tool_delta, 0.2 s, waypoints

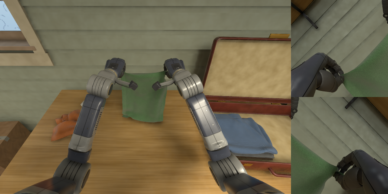R 108 366 562, 0 77 64, -17 -63 75, 2, tips 16 44 122, 21 62 127, 4 60 127, -12 52 122, -27 53 109. L -113 364 562, 0 76 64, -16 64 -75, 0, tips 16 -46 122, 19 -61 126, 4 -55 124, -13 -51 121, -27 -54 109. Base. Head 0 43. Camera 1522, 0 68 73, 100 0 0

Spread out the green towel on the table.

R507463504503501500498t503521490i499479492m501490495 L506537504497500500500t502479489i500520492m501506497r500500500l500500500 B500500500
